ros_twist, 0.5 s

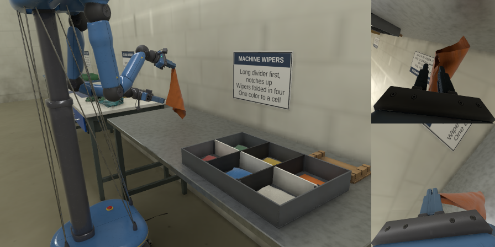R 539 -39 381, 90 11 -42, -25 -67 -70, 2. L 461 -13 171, 74 -61 -27, 60 79 -14, 26. Base. Camera -255 -1512 512, 48 83 -29, 86 -52 -5

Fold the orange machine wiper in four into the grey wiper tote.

right_twist: {linear: {x: 0.000, y: 0.000, z: 0.000}, angular: {x: 0.00, y: 0.00, z: 0.00}}
right_gripper: {position: 0.000}
left_twist: {linear: {x: 0.001, y: -0.005, z: -0.001}, angular: {x: -0.01, y: 0.00, z: 0.02}}
left_gripper: {position: 0.026}
cmd_vel: {linear: {x: 0.000, y: 0.000}, angular: {z: 0.000}}
